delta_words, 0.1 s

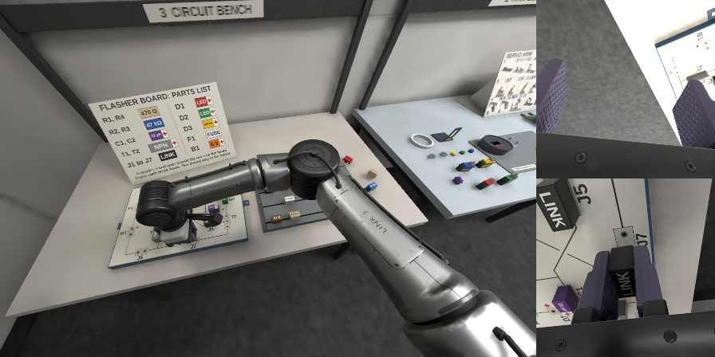R -225 497 188, 1 100 0, 21 0 -98, 17. L -564 289 66, 0 100 0, 43 0 90, 94. Base. Head -25 52. Camera 553, 0 79 62, 100 0 0

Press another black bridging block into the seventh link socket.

R left 4 down 13 tipaway 0 close 17 L right 1 tipaway 0 B500500500
